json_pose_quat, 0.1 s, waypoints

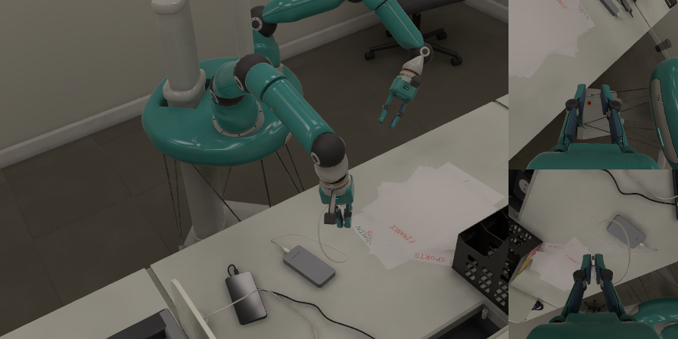R 449 -591 225, 13 12 -98, -99 -4 -14, 6. L 509 -45 125, -33 -71 -61, -89 4 45, 26. Camera 581 -1623 1276, -24 72 -65, 97 25 -8
{"right": {"position": [0.449, -0.591, 0.225], "rotation": [0.089, -0.721, 0.687, -0.008], "gripper": 0.006}, "left": {"position": [0.509, -0.045, 0.125], "rotation": [0.424, 0.685, -0.582, 0.116], "gripper": 0.026}}

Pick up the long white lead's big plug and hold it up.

{"right": {"position": [0.450, -0.568, 0.232], "rotation": [0.093, -0.729, 0.677, 0.019], "gripper": 0.000}, "left": {"position": [0.506, -0.051, 0.126], "rotation": [0.431, 0.709, -0.547, 0.109]}}
